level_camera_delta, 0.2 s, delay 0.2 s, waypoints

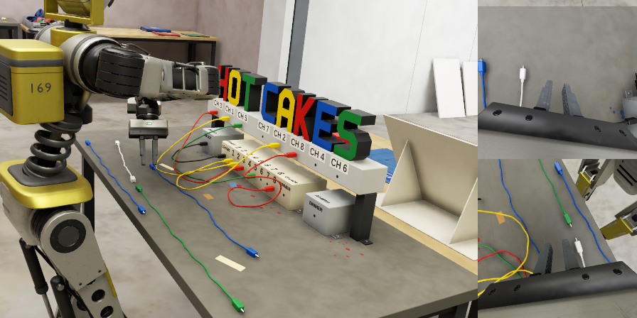R -221 492 1430, 13 87 -48, -96 0 -26, 21. L -294 473 1758, -8 87 49, 99 0 17, 21. Base. Camera 557, 3 31 95, 100 -8 0

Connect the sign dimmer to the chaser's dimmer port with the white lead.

R493506502500506500500 L497503499500496500500 B501500500
